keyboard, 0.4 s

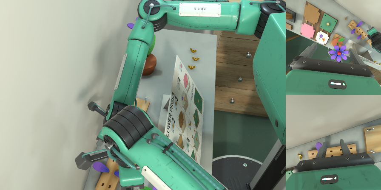R -150 1015 633, -37 92 14, 32 -1 95, 45. L -25 680 309, 0 100 0, -13 0 99, 110. Base. Camera 1143, 0 77 64, 100 0 0

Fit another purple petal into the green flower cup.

R> a15 f40 s71 L> s1
